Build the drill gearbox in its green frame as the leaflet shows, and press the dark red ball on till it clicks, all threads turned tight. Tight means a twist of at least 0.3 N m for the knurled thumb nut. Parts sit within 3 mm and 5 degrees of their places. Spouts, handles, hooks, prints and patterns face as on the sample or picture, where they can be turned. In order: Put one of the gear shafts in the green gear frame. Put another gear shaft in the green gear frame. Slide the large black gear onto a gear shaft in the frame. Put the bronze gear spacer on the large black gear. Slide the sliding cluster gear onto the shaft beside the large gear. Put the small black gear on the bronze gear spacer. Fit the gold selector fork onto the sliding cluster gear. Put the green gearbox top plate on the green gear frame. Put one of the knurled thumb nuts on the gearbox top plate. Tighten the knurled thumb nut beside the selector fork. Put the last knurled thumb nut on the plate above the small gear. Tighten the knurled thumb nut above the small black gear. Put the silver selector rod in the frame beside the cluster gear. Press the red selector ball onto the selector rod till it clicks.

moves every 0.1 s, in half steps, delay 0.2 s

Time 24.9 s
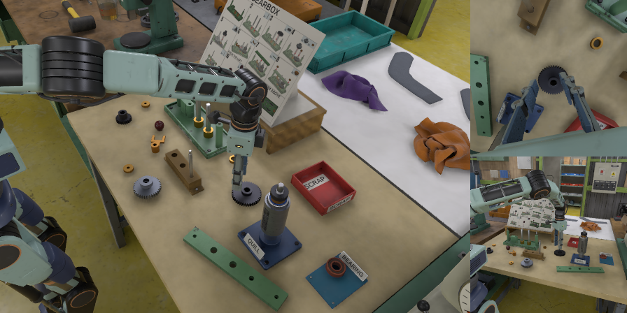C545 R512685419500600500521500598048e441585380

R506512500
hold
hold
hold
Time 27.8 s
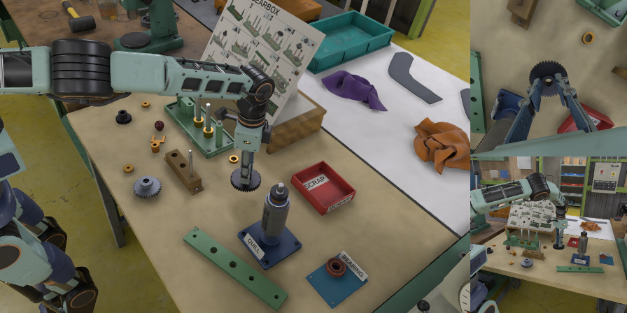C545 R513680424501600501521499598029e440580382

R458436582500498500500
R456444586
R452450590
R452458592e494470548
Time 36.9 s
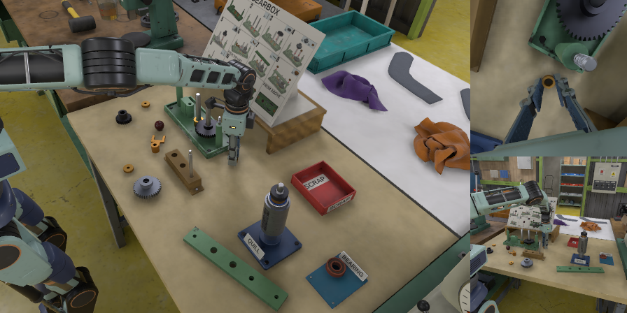C545 R506700453500600500520500598026e446594399

R500472500
R500448500
R500428500
R498412502500498502500
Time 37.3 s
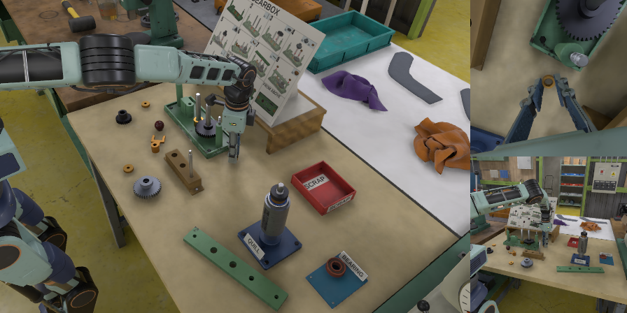C545 R506694452500600500520500598025e445590398

R496402504500496502500
R490400512500488500500e484442502
R480404522500476500500
R468420540500468500500
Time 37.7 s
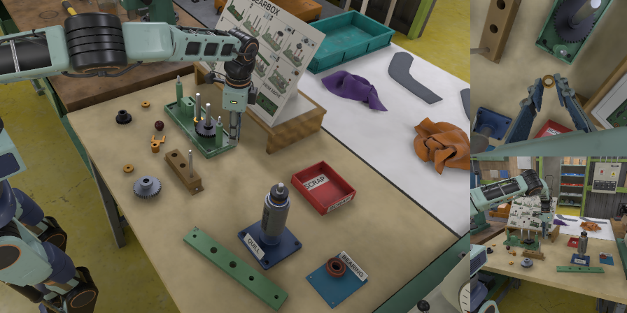C545 R505674454500600500515500599025e442579397

R456436552500464502500
R446454564498464502500
R444468568500466500500
R444486566500468500500
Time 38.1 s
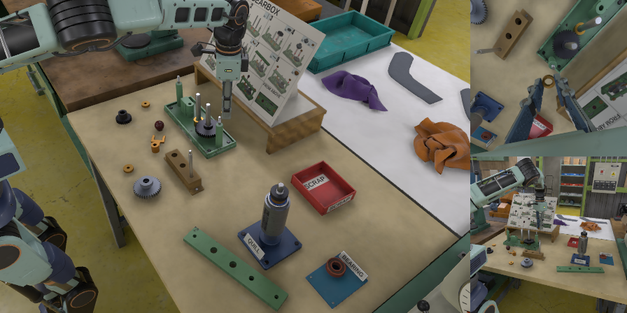C545 R496660464500600500490500599025e439570400

R452506556500474500500
R468524540500484502500
R482530522502492502500
R494524508
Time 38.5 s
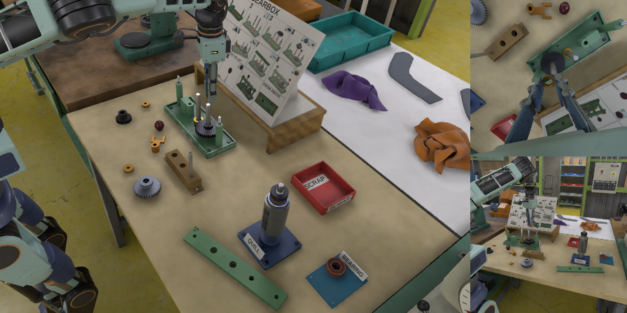C545 R485660476500600500471501596025e438569405

R498512500
R500504500500500500500
hold
hold
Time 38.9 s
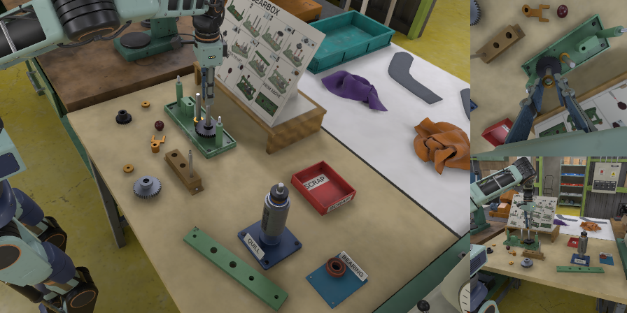C545 R485663477500600500469500595025e439571405

hold
R502504498
R502508498
R502510500
R500510500
R500510500
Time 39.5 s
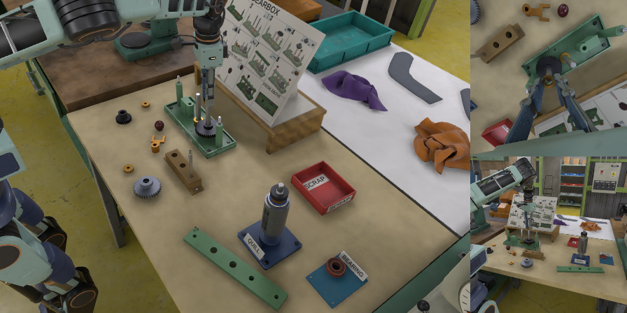C545 R485665477500600500470500595025e439571405

R500510500
R500508502
R500508502
R500510500
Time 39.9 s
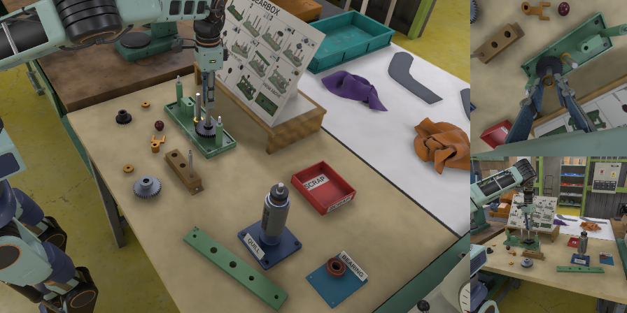C545 R485667477500600500470500595025e440572405

R500508500
hold
hold
R500514500
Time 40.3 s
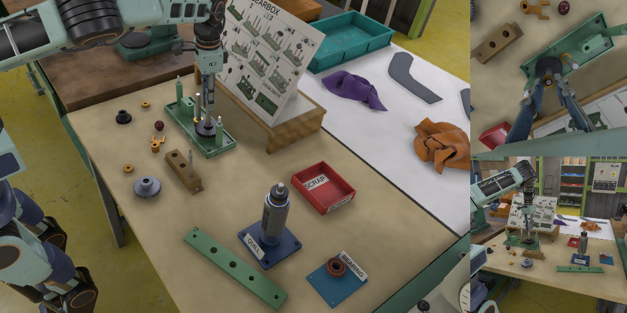C545 R485669477500600500470500595025e440573405

R500532498
R500548500
R500552500
R500550500
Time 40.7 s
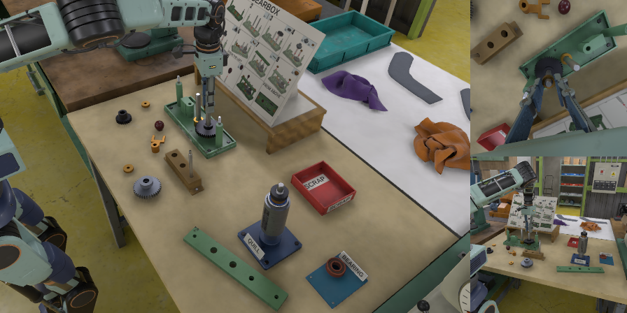C545 R485673477500600500470500595025e441576406

R500546500
R500536498
R500524500
R500510500
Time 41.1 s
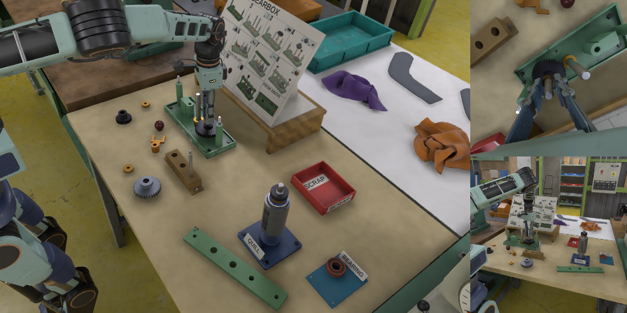C545 R485684477500600500470500595025e443581407

hold
hold
R500500500
hold
hold
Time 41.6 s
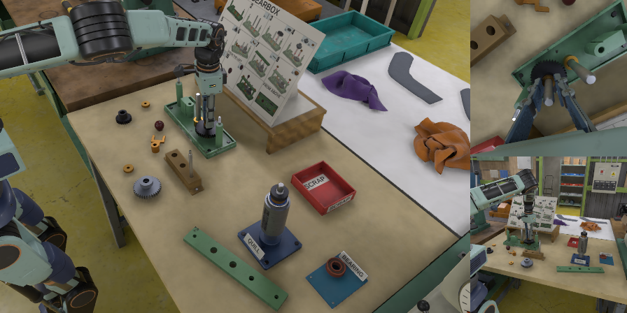C545 R485685477500600500470500595025e443582407

hold
R500500500500500500523
hold
hold
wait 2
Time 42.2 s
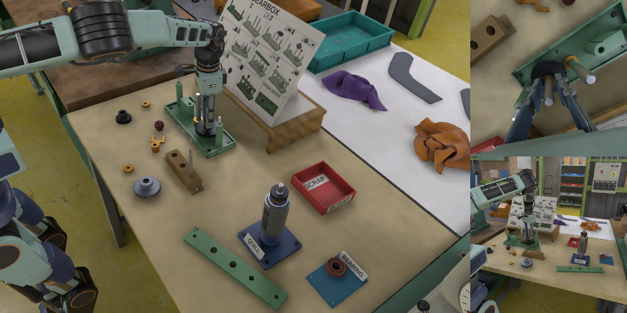C545 R485685477500600501470499595039e443582407

hold
R500494500
R500476500
R498454498
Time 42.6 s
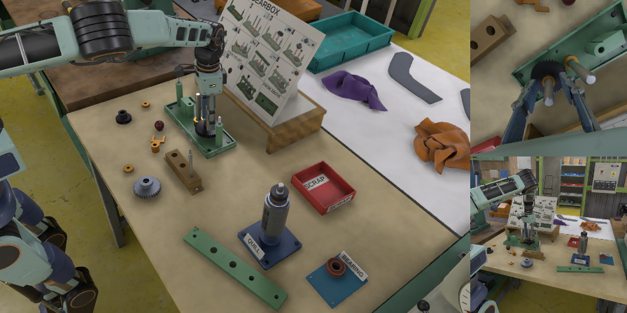C545 R485685477500600500470500595049e443581407

R498432496
R492418488
R480414470
R466424450498498500500
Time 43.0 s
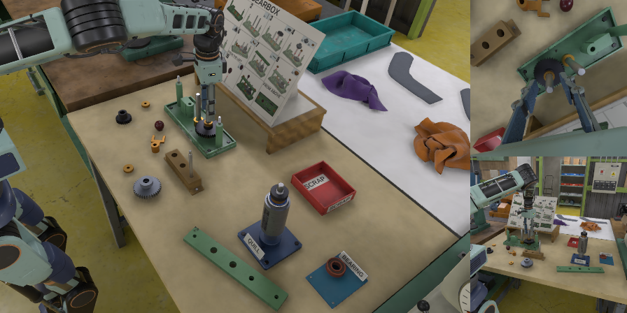C545 R484671476500600501470499595049e440574404

R454446430
R446474418500498502500
R442494410
R440508408
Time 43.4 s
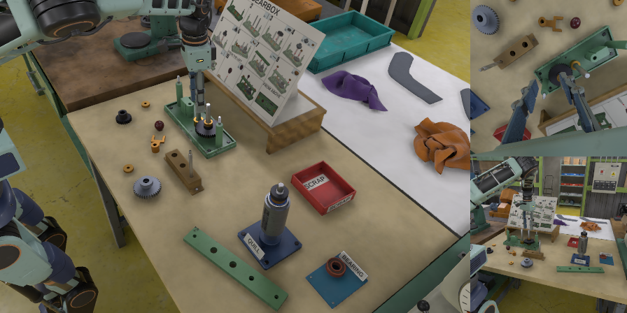C545 R475660462501600500468500595049e432561390

R440520410
R442530414500498502500
R444538414
R444544416
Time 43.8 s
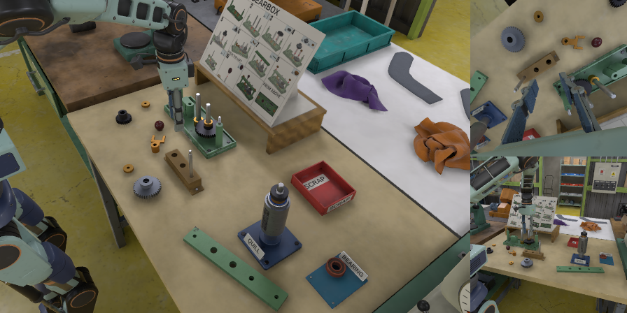C545 R462663442501600500468500595049e422554374

R446548420498498502500
R450550426
R460544438
R468540452
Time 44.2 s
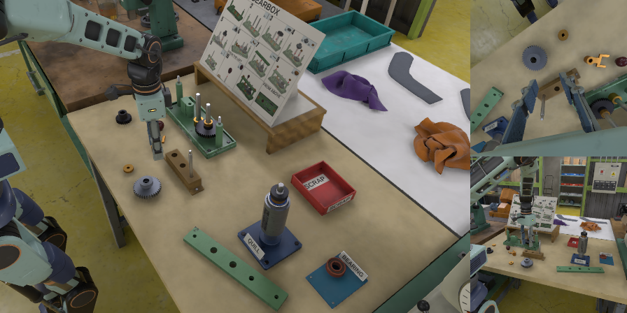C545 R451673425500600500467500594049e414552364

R480536470
R490528486
R498516496
hold
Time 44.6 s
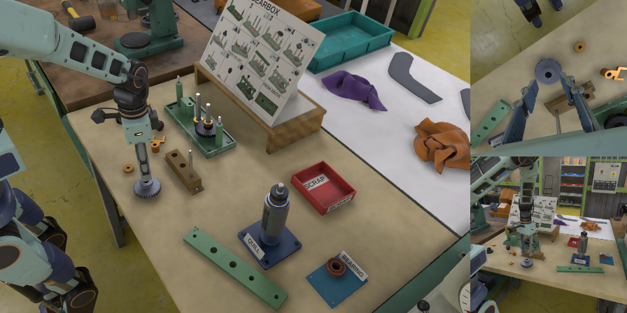C545 R446681418500600500467500594049e413553360

hold
R500514500500500500505
R500528502
R500540502
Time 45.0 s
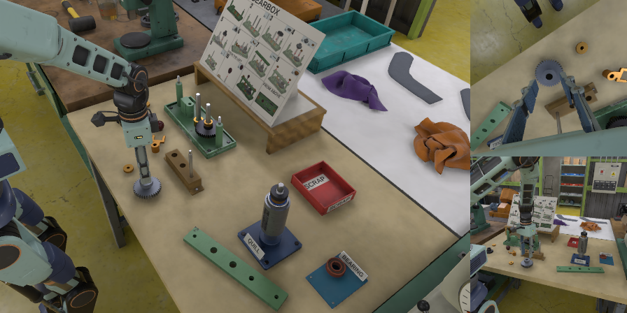C545 R446683418500600500467500594049e414554360

R502542502
R500536500
R500526498
hold
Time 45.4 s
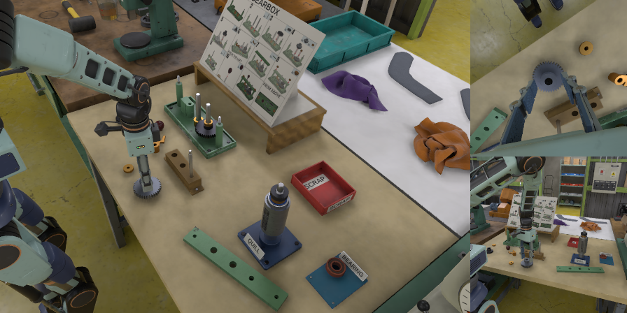C545 R446691418499600500467500594054e419560361

R500504500
hold
R498500502500498500500
hold
R500498500500500500472
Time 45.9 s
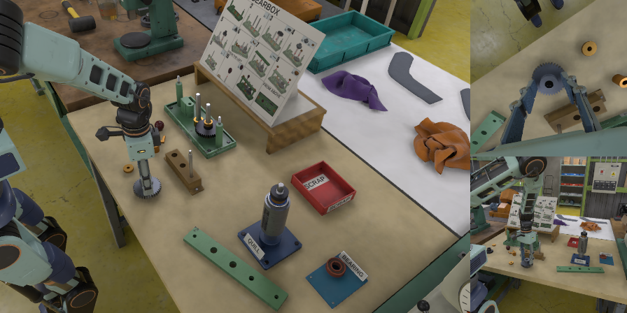C545 R446693418500600500467500594054e420561361

hold
hold
hold
hold
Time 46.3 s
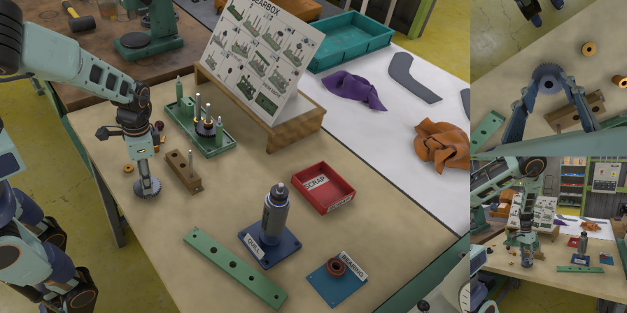C545 R446693418500600500466500594039e420561361

hold
R500498500
R502482502
R504460506
